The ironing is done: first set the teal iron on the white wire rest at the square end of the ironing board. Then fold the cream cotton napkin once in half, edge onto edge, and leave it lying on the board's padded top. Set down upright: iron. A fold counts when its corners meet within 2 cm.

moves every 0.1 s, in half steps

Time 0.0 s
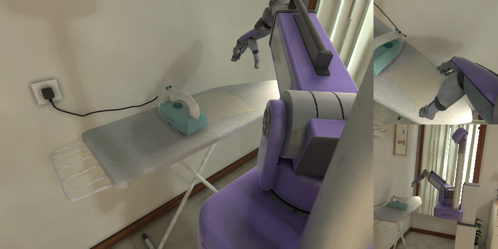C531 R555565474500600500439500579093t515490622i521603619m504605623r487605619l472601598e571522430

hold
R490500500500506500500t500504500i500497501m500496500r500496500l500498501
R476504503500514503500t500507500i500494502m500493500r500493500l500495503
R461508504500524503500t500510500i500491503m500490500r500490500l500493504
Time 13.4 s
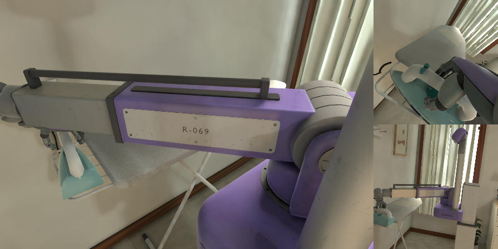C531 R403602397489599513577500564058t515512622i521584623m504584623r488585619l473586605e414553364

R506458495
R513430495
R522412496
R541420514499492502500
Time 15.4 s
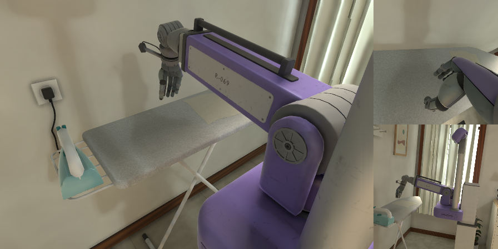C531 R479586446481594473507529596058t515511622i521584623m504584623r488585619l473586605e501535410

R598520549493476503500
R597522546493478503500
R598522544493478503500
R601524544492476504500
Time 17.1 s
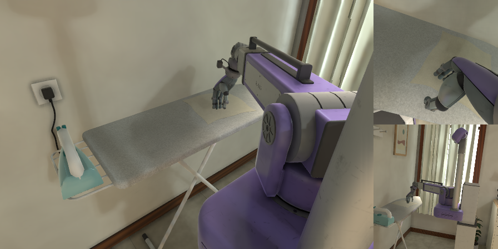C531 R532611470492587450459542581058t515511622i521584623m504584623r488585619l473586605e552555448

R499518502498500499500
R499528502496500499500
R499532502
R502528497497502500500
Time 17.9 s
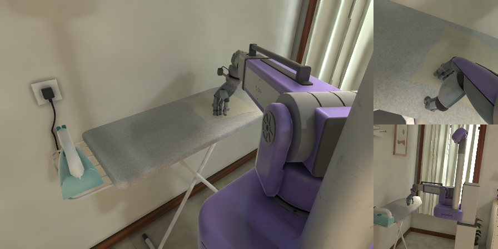C531 R534617467494586449458544579058t515511622i521584623m504584623r489586619l473586605e553561446

R529508437494486501500
R531508434494486498500r498497501
R531508431494486498500
R530508433494486498500r497496501
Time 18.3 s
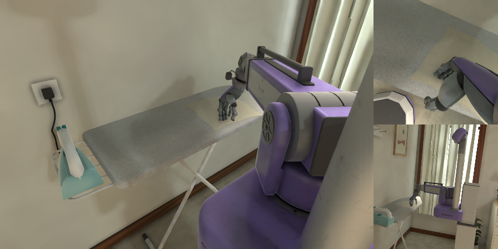C531 R539617455499586449450543575058t515511622i521584623m504584623r489586619l473586605e557561436

R529508437493486500500r497496501
R525506447493490500500r498496501
R520504458r498496501
R517500473496498499500
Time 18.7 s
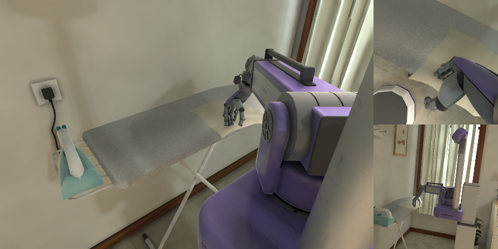C531 R544617445502586449445544571058t515511622i521584623m504584623r487584620l473586605e560561428

R515494489500498503500
R521492505506500509500
R530498516512500514500r501501500
R541504521519500518500r501502499
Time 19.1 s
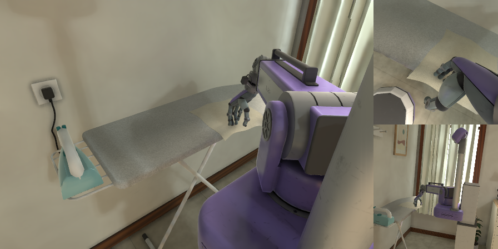C531 R548617445498588453442537572058t515511622i521584623m504584623r486582620l472586605e566561426

R548506526526500523500r501503499
R554508528529502525500
R555510529531502526500
R555508529531500526500
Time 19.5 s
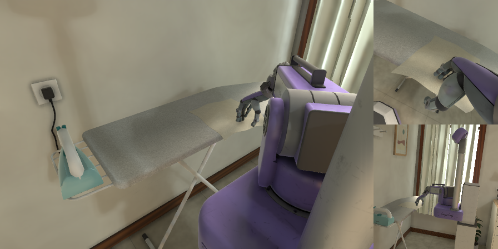C531 R558619452481594471438512578058t515511622i521584623m504584623r487585619l473586605e581566423

R555510529529500525500
R551510528529500525500
R545514526530502523500
R532514520532504520500
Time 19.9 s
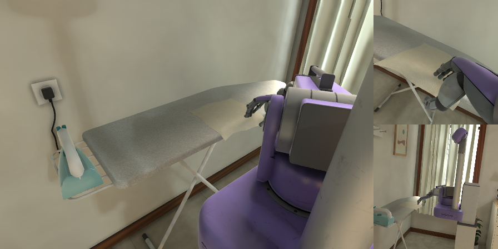C531 R568621458464593491438483577058t515511622i521584623m504584623r487585619l473586605e596574421

R521512512535504517500
R511510508535506512500
R509512509535508512500
R506514509535508512500
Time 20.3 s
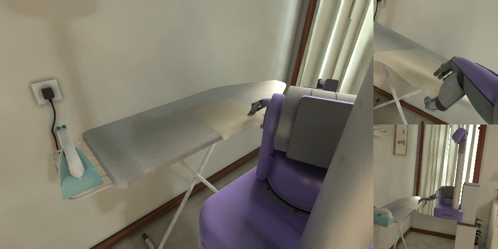C531 R571623462454587516445458572058t515511622i521584623m504584623r487585619l473586605e601584415

R504514508536506511500
R501512508536506511500
R498512510534506511500
R494512515530508509500
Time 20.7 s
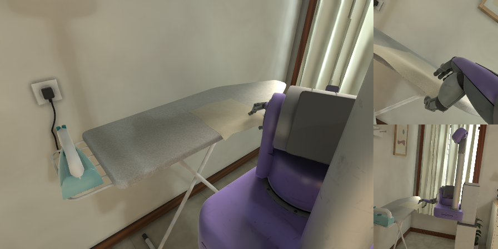C531 R572626465449576540452436560058t515511622i521584623m504584623r487585619l473586605e602595411

R486510520524510504500
R486506517516508501500
R491502509
hold
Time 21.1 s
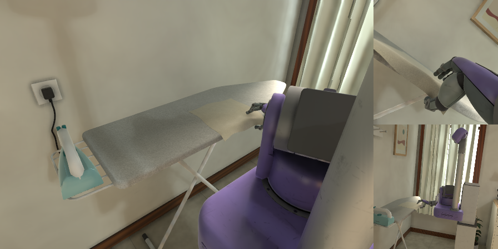C531 R570627468450569552457428554058t515511622i521584623m504584623r487585619l473586605e599600411

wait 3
R497498500
R496500499
R496500499
hold
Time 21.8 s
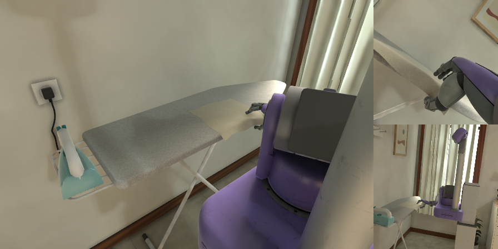C531 R569627468450569551457428554058t515511622i521584623m504584623r487585619l473586605e599600411

hold
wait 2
R513496492495506497500
R523492484489510492500
R520486482480508486500
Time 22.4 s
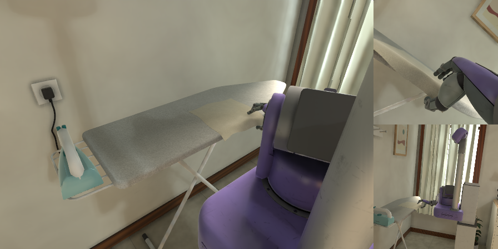C531 R572626467453572551457431559058t515511622i521584623m504584623r487585619l473586605e599598408

R509484487473504483500
R501482491469500481500
R499480494468498480500
R495480497467498482500
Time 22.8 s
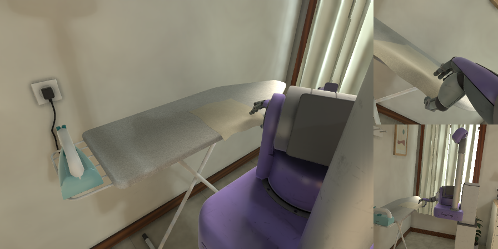C531 R573623464464587534450451571058t515511622i521584623m504584623r487585619l473586605e597585409

R494480498467498482500
R489480502465498480500
R484482509465498480500
R463480533465500483500
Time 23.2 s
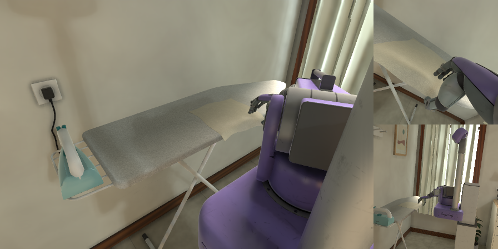C531 R572620464476597510444478580058t515511622i521584623m504584623r487585619l473586605e592572416

R441476556465502483500
R425476572465504483500
R425478577465504483500
R429480575467504484500
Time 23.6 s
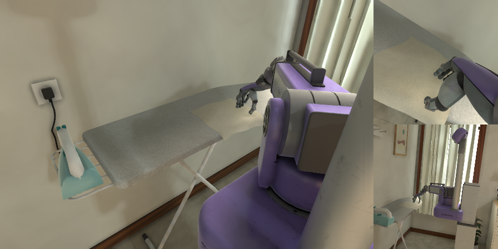C531 R558616476488598485444506583058t515511622i521584623m504584623r487585619l473586605e578563438

R434482566470504487500
R448492549478504490500
R466504535484502491500
R482516519
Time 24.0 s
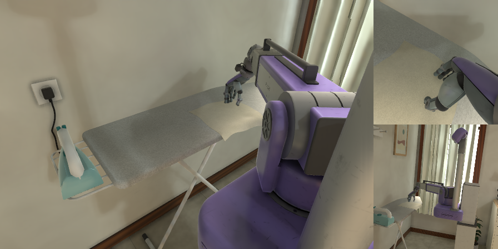C531 R548614487496595468448525581058t515511622i521584623m504584623r487585619l473586605e566559457

R491526509
R497530500
R497528500
R498518503500498500500
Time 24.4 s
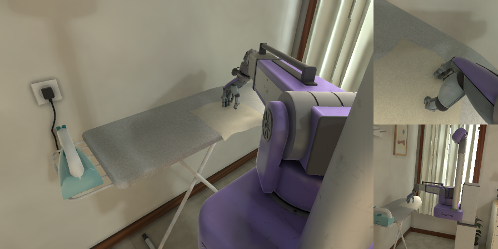C531 R547620488496595468448526581057t515511622i521584623m504584622r487584619l473586605e564563459

R495508507
R492506511497496500500m499502501r500502501
R490506515499496502500r500504501
R490506515500494500500m499506501r500507501
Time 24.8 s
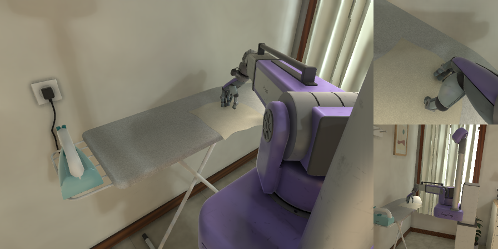C531 R545620490497595468446525580055t515511622i521584623m504579622r488578619l473586605e563564461

R492502511m499508501r500509501
R496488509m499509502r500511501
R502474501499498502500m499509501r500511500
R517468483505498503500m500503500r500504499
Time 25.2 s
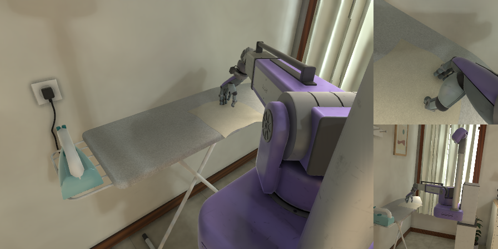C531 R545618492498595468444525579059t515511622i521584623m503587623r488588620l473586605e563562463

R535472461514500508500m501498499r500498499
R555490438522500513500r500496500
R571508423529500515500m500497500
R577518414530500516500r500498500
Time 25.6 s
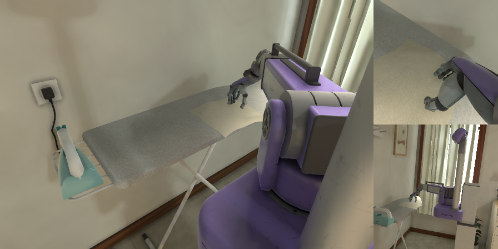C531 R555616482490598482443509581058t515511622i521584623m504585623r488586619l473586605e574562445

R577520414530500516500m500499500
R574522418532500517500
R569522426533500516500
R549520451533500516500
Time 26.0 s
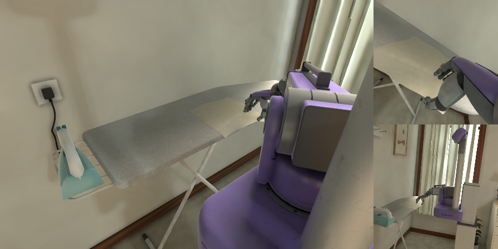C531 R569620466478597506443483581058t515511622i521584623m504584623r488584619l473586605e590571420

R526518477532500517500
R513516495532502517500
R507514500532502517500
R503514502532502517500
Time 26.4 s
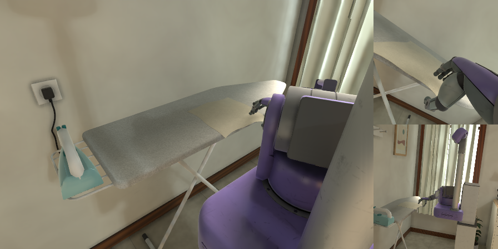C531 R573623464466590528448457574058t515511622i521584623m504584623r488584619l473586605e596582410

R501514506532502517500
R500514507532502517500
R500512510530502516500
R492512519524502514500
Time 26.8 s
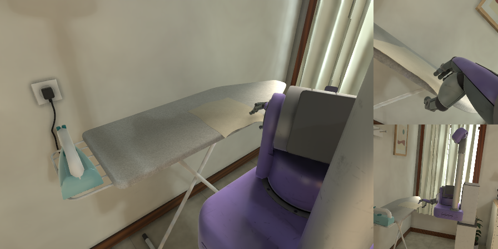C531 R573626466457576548456435562058t515511622i521584623m504584623r488585619l473586605e599594407

R484510526516502511500
R487506518510500507500
R495502507
hold
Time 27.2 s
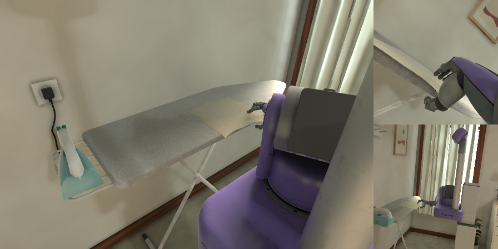C531 R571627470453569555460428556058t515511622i521584623m504584623r488585619l473586605e598600409

hold
R498498499t500501500i500496500m500499500r500498500l500499500
R498496499t500504500i500492500m500495500r500494500l500495501
R500494497t500507500i500490500m500492500r500491500l500492502
R500494497t500510500i500489500m500489500r500490500
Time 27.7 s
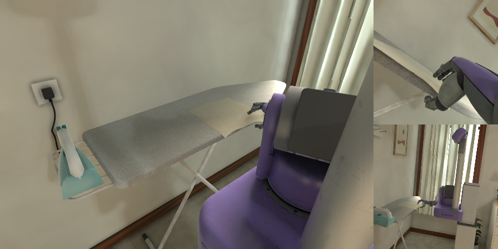C531 R571626469453569555460428557049t515515622i521577623m504580623r488579619l473581606e598600409

R500494497498500499500t500509500i500489500m500489500r500489500l500493501
R500492500495500497500i500490500m500489500r500489500l500492501
R500492500493500495500t500504500i500493500m500489500r500489500l500491500
R498492499493500495500t500506500i500496500m500495500r500496500l500493500
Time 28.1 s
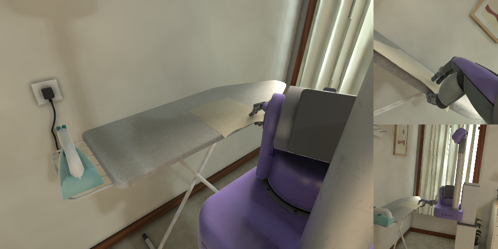C531 R571625469454572553459430559027t515523622i521564623m504566623r488565619l472571608e598597409

R500492497493502495500t500508500i500497499m500496500r500496500
R501492498493502495500t500502500i500499500m500499500r500497500l500495500
R501494498493500495500t500504498i500496499m500497499r500494500l500493500
R501494498493500495500t500501500i500502500m500499500r500499500l500499500
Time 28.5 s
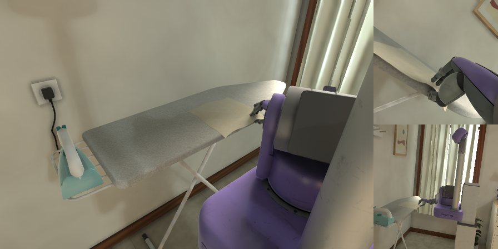C531 R571624468457575549457435562018t515529622i521561622m504562623r488560619l472564608e597593409

R501492496493500495500t500504500i500499500r500501500l500499500
R501492496495500497500l500501500
R502494497495500497500t500501500i500502500r499500500l500499500
R502494497493500495500t500506498i500499499m500497499r500496500l500495500
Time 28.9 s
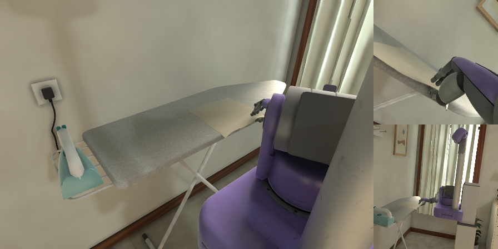C531 R572623468459579546455439565014t515532622i521561622m504561623r488561619l472563608e597590409

R501494498493500495500t500501500i500501500m500499500r500501500l501500500
R498496499495500494500t500502500r500499500l500499500
Rt500506499i500498500m500499500r500499500l500499500
Rt501512496i500494499m500497499r500497500l500497500
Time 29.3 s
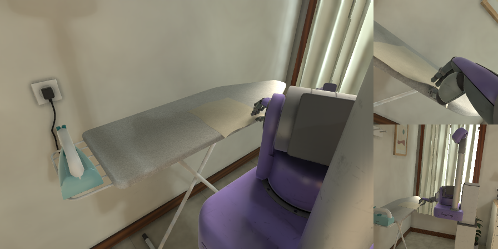C531 R572622467462582543453443567010t515536621i521562622m504560623r487559619l472561608e596588409

Rt501512496i500493499r500497500l500497500
R500498500t499494502i500502500m500502500r500503500l500503500
Rt499490504m500503501l501503500
Rt506504500i500495499m500504501
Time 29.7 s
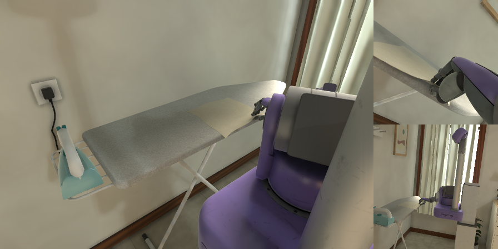C531 R572622467462582543453443567008t515537621i521560622m504560622r487560619l472562608e596587409

Ri500495499r500503500l501503500
Rt506510497r500503500
Rr500503500
Rl499502500
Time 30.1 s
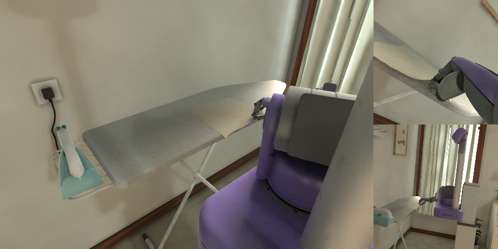C531 R572622467462582543453443567003t521542621i521557622m504562623r487564619l473564608e596587409

hold
hold
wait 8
R499498502498500499500
R498492503489498495500
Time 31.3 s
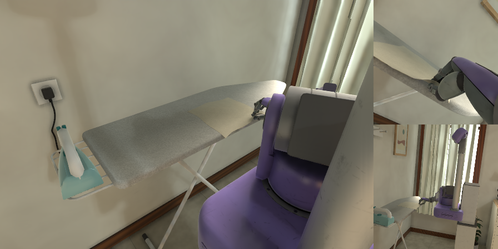C531 R572622467462582543453443567003t521542620i521557622m504562623r487564619l472566608e596587409

R495486507479500488500
R494482508474500482500
R491478509472500478500
R490478510470500477500
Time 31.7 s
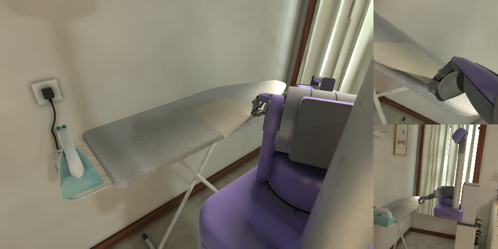C531 R571619468472592527447461575003t521542620i521557622m504562623r487564619l472566608e593577414

R492480511467500477500
R492482511467500477500
R491482513469500478500
R486478517469502478500
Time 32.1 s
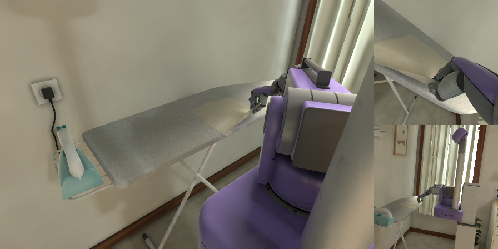C531 R570616470488599505443489581003t521542620i521557622m504562623r487564619l472566608e587566424

R482472522469502478500
R477472530470504477500
R473474539470504477500
R467482543469502478500
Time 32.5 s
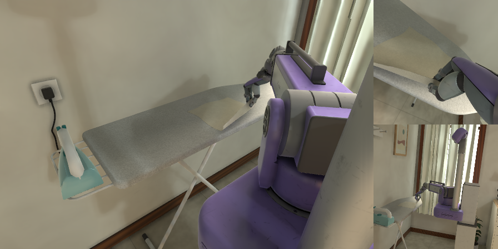C531 R566610476504598483445517582003t521542620i521557622m504562623r487564619l472566608e577555439

R466494545469500478500
R465504546470498479500
R463512550469496481500
R463516550469496481500
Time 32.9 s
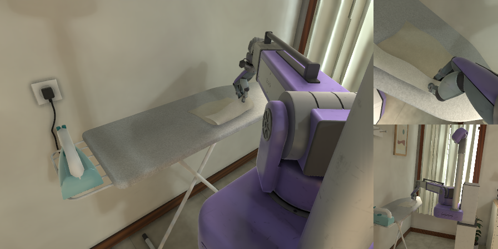C531 R559611485518590461449543575003t521542620i521557622m504562623r487564619l472566608e565553460

R465518551470498479500
R465518551472500481500
R465518551474500482500
R466518549479500485500
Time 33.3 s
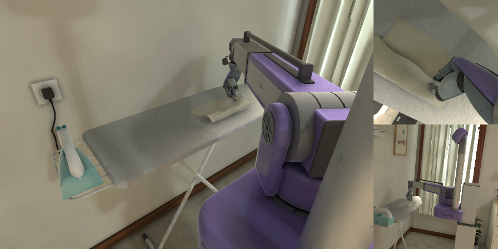C531 R552614495531577443456564563003t521543620i521557622m504562623r487564619l472566608e552557483

R467516548484500489500
R468514549487498491500
R471512548490500493500
R476508542493500495500
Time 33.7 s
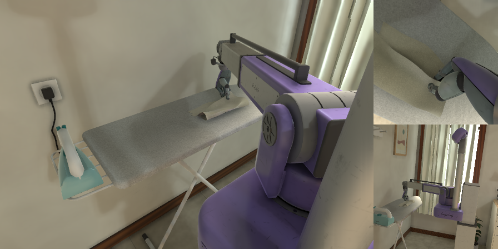C531 R546617505536568436461574556003t521543620i521557622m504562623r487564619l472566608e543561499

R484504530495500497500
R491502516
hold
hold
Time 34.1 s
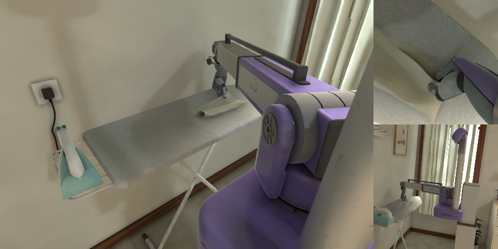C531 R543618510537565434462576554003t521543620i521557622m504562623r487564619l472566608e540563504

hold
hold
hold
R501496498
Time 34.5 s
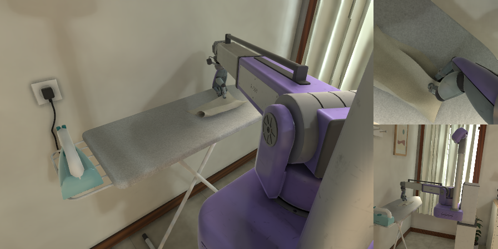C531 R543618509537565434462575554003t521543620i521557622m504562623r487564619l472566608e540563504

R502496497
hold
hold
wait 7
Rt493491502i500504501m500498500r500497500l500497500
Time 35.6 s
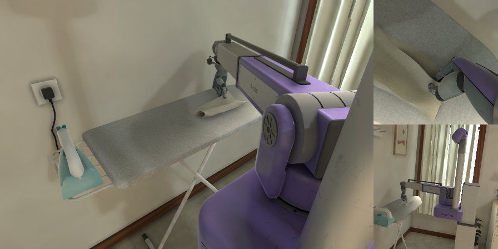C531 R544618509537566434462575554003t521542620i521558622m504562623r487564619l472566608e541562504

Rt492485502i500508502m500502500r500501500l500501500
Rt493482501i500512501m500506500r500504500l500505500
Rt498488500i500510501m500508500r500507500l500508500
Rt501495500i500506500
